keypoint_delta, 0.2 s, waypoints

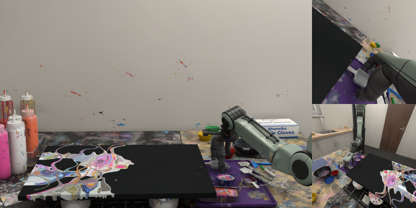R 245 638 1624, 0 100 7, -5 -7 100, 64, tips 19 15 148, 31 98 150, 8 98 150, -14 48 80. Camera 672, 0 24 97, 100 0 0

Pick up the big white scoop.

R500500500500500505500500496t500503500i500498500m500498500r500500500
